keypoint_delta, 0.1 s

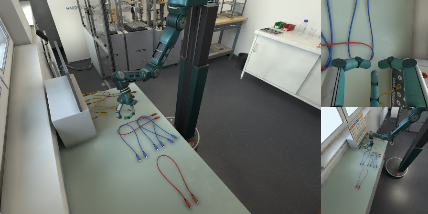R -215 714 735, -23 79 -56, -95 -31 -5, 20, tips 0 -18 137, 15 9 136, -16 9 137. Base. Camera 792, 1 64 76, 100 -2 0

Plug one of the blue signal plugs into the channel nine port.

R541505473539501503533499482t500499500i500500500m500500499 B500500500
